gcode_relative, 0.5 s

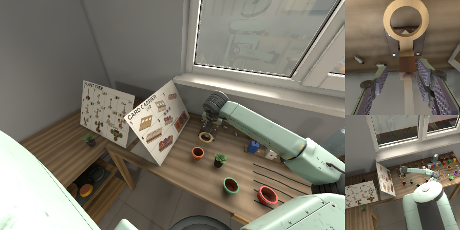R 742 114 130, 54 4 -84, -6 100 2, 50. Base. Camera 228 45 575, 65 41 -64, 53 -85 0

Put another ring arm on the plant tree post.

G91 G1 X15.7 Y-72.3 Z13.8 A5.2 B2.0 C-25.1 S47.3
